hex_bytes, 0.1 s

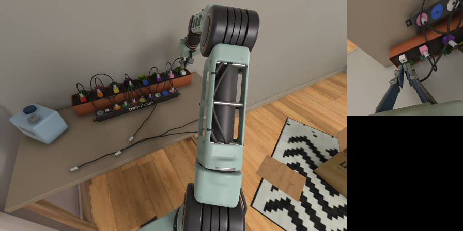R 57 423 821, -13 84 53, -97 1 -26, 11. Base. Camera 1348, 0 71 70, 100 0 0

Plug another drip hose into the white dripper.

800800800800800800FFA800800800
